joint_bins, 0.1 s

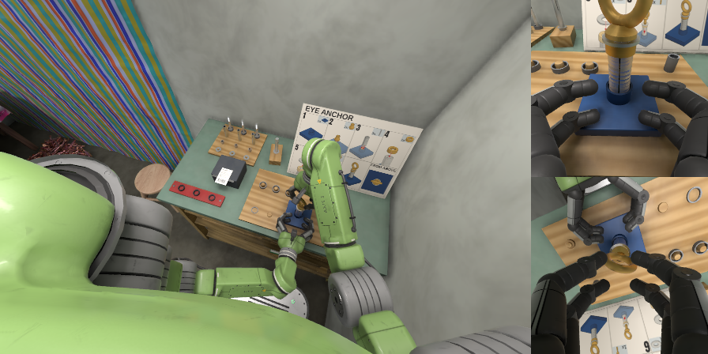R joints -28 -19 68 62 123 144 81, 425 -8 178, -1 1 -100, 33 94 0, 25, tips 19 -21 147, 18 21 147, -18 20 146, -18 -20 147. L joints -69 -19 7 81 -60 -77 -142, 401 -8 51, 96 0 -28, 0 -100 0, 43, tips 18 30 131, 18 -29 130, -18 -29 131, -18 29 131. Torso joints 810. Base. Camera 95 22 840, 48 16 -86, 32 -95 0

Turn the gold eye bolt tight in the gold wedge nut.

128 123 140 116 134 119 93 50 128 128 128 128 128 128 128 128 128 128 128 128 128 129 125 130 128 128 127 86 128 128 128 128 128 128 128 128 128 128 128 128 128 128 128 128
